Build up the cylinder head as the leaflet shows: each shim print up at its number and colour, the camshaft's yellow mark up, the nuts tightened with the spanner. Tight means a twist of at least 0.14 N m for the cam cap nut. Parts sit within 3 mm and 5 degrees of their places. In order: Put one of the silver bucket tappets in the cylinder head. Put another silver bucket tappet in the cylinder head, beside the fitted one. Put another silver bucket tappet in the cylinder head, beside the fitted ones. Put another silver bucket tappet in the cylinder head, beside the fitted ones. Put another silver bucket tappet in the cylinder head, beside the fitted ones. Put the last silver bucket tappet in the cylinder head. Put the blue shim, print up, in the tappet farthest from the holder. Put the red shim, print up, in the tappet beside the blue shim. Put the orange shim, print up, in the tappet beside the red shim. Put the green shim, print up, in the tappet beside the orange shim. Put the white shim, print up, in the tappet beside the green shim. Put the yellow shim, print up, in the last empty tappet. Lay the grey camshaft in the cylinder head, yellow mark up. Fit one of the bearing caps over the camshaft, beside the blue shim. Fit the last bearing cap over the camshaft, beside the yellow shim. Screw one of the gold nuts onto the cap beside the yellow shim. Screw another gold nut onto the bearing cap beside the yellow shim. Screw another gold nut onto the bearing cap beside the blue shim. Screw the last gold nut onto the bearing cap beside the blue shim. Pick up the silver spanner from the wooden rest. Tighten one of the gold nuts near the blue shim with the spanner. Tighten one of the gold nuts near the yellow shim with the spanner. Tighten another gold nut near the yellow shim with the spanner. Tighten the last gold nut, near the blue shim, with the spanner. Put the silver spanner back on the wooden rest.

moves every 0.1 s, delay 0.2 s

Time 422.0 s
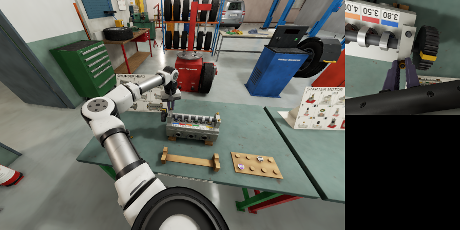C544 R500622389500600500400500495012e446564315

R502500501501558499500
R502501501500558499500
R503501501500558499500
R503501501500558498500
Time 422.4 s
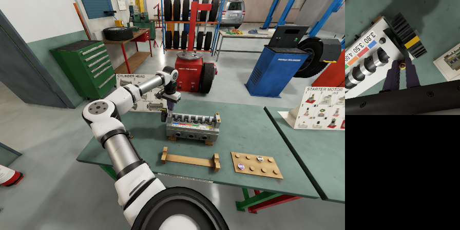C544 R499622389500600500429500570012e446566315

R503501501500558498500
R503501501500558499500
R503501500500558499500
R503501500500558499500
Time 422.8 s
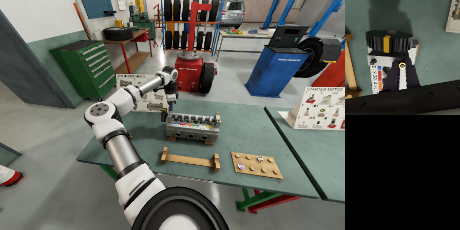C544 R499622389500600499494501600012e446568315

R503501500500558499500
R503501500500558499500
R503501500500558499500
R503501500500558499500
